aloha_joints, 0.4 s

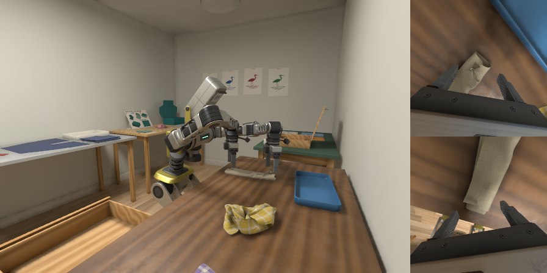R joints 122 20 -102 121 -64 75 63, 291 -24 864, 0 0 -100, 53 -85 0, 94. L joints 95 4 -81 63 91 -100 -88, 507 -12 865, 0 -1 -100, 53 -85 0, 89. Torso joints 239. Base. Camera 669 -1086 1203, -45 88 -17, 89 46 0
[1.660, 0.072, -1.419, 1.104, 1.586, -1.748, -1.542, 0.81, 2.126, 0.344, -1.787, 2.112, -1.115, 1.306, 1.093, 0.85, 0.239, 0.000, 0.000, 0.000]

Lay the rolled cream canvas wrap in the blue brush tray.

[1.650, 0.071, -1.426, 1.104, 1.581, -1.739, -1.771, 0.81, 2.146, 0.333, -1.822, 2.115, -1.110, 1.269, 1.313, 0.85, 0.239, 0.000, 0.000, 0.000]
